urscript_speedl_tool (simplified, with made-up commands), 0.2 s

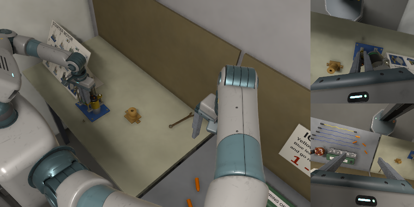R 174 666 406, 0 100 0, -72 0 69, 128. L -350 1070 936, 0 100 0, -88 0 47, 12. Base. Camera 1202, 0 76 65, 100 -1 0

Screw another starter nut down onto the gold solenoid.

right: speedl(in_tool([0.000, 0.000, 0.000, 0.00, 0.00, 0.00]), a=5)
right: rq_move(0)
left: speedl(in_tool([0.003, -0.003, 0.013, 0.03, 0.03, 1.00]), a=5)
left: rq_move(255)
set_base([0.000, 0.000, 0.00])
